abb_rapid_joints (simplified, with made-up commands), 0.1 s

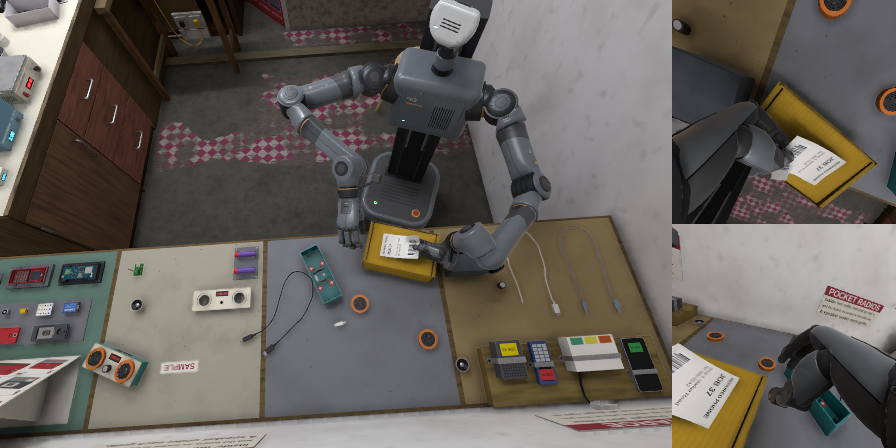R joints 60 73 -56 123 42 -50 85, 631 -104 150, 29 39 -88, 95 -2 30, 40, tips 17 19 123, 26 75 124, 6 75 124, -15 75 121. L joints 64 46 -36 71 -92 101 -64, 603 82 118, -12 -84 -54, -6 -53 84, 0, tips 17 -40 123, 24 -51 125, 6 -53 124, -13 -48 121. Torso joints 524. Base. Camera 955 -48 1097, -34 -14 -93, -30 95 -3
T_ROB_R: MoveAbsJ [59.8,73.0,-55.9,122.7,41.5,-50.3,84.9], v10, fine, tool0;
T_ROB_R: g_MoveTo 39.9;
T_ROB_R: Set_thumb [17.0,18.7,123.5];
T_ROB_R: Set_index [26.1,75.0,124.5];
T_ROB_R: Set_middle [5.6,75.3,124.4];
T_ROB_R: Set_ring [-15.1,75.4,121.3];
T_ROB_L: MoveAbsJ [64.1,46.4,-36.4,70.7,-91.6,101.2,-64.4], v10, fine, tool0;
T_ROB_L: g_MoveTo 0.0;
T_ROB_L: Set_thumb [16.9,-39.7,123.0];
T_ROB_L: Set_index [23.8,-51.2,124.8];
T_ROB_L: Set_middle [5.6,-52.7,123.8];
T_ROB_L: Set_ring [-12.6,-47.6,121.3];
Set_torso [524.4];
Set_base [0.0,0.0,0.0];

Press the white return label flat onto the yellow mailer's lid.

T_ROB_R: MoveAbsJ [59.4,66.6,-57.7,122.2,32.2,-52.4,87.4], v300, fine, tool0;
T_ROB_R: g_MoveTo 40.3;
T_ROB_R: Set_thumb [17.1,18.4,123.5];
T_ROB_R: Set_index [26.0,75.3,124.6];
T_ROB_R: Set_middle [5.6,74.7,124.0];
T_ROB_R: Set_ring [-15.5,75.1,121.3];
T_ROB_L: MoveAbsJ [64.1,46.3,-36.4,70.6,-91.6,101.2,-64.6], v10, fine, tool0;
T_ROB_L: Set_thumb [19.1,-53.0,118.0];
T_ROB_L: Set_index [22.8,-42.2,121.6];
T_ROB_L: Set_middle [5.6,-48.0,121.3];
T_ROB_L: Set_ring [-12.1,-47.4,121.2];
Set_base [0.1,0.0,0.0];
